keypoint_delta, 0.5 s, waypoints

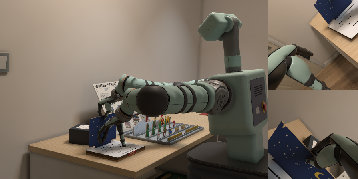R -128 359 1715, -8 100 4, -87 -9 48, 0, tips 13 35 104, 17 45 105, 3 45 105. L -67 384 1392, 0 100 0, 86 -1 -51, 81, tips 13 10 103, 18 -89 104, 3 -90 105. Base. Camera 508, 0 13 99, 100 -4 0

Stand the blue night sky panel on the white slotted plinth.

R500503501505500497497499502t503512496i500491497m500497498 L500500500
